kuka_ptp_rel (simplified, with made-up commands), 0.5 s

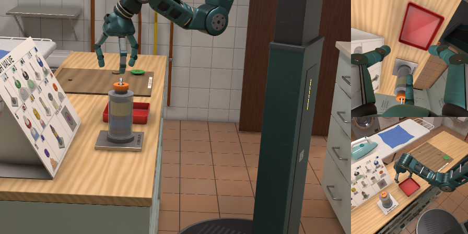R joints -58 14 106 -26 -89 -144, 339 322 185, 0 0 -100, -97 -26 0, 88, tips 0 -52 152, 45 26 153, -45 26 153. Torso joints 786. Base. Camera -610 1795 618, 43 -84 -32, -88 -46 4

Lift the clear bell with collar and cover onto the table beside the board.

PTP_REL {A1 -12.27, A2 8.62, A3 -6.36, A4 0.62, A5 -1.51, A6 -2.02}
GRIP(87.8)
